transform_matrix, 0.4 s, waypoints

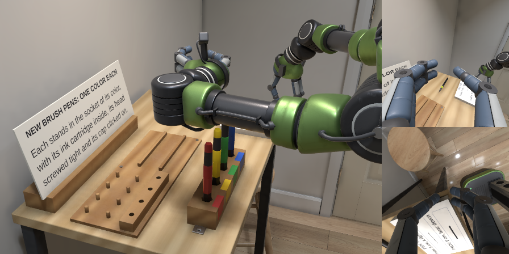R 327 -483 12, 0 0 -100, -94 34 0, 19, tips 0 -19 146, 12 17 147, -12 18 146. L 479 -98 270, 42 -91 0, -91 -42 0, 30, tips 0 24 145, 12 -23 147, -12 -23 147. Base. Camera 194 777 585, 29 -83 -47, -94 -33 1
right matrix: -0.339 -0.941 0.001 0.327 -0.941 0.339 0.001 -0.483 -0.002 -0.001 -1.000 0.012; gripper: 0.019; thumb: 0.000 -0.019 0.146; index: 0.012 0.017 0.147; middle: -0.012 0.018 0.146
left matrix: 0.001 -0.907 0.421 0.479 0.004 -0.421 -0.907 -0.098 1.000 0.002 0.003 0.270; gripper: 0.030; thumb: 0.000 0.024 0.145; index: 0.012 -0.023 0.147; middle: -0.012 -0.023 0.147
base: 0.000 0.000 0.000

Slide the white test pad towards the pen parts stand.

right matrix: -0.340 -0.940 -0.005 0.342 -0.940 0.340 0.004 -0.467 -0.002 0.006 -1.000 0.012; middle: -0.012 0.017 0.146
left matrix: -0.006 -0.907 0.421 0.479 -0.003 -0.421 -0.907 -0.098 1.000 -0.007 0.000 0.270; middle: -0.012 -0.022 0.146
base: -0.001 0.000 0.000
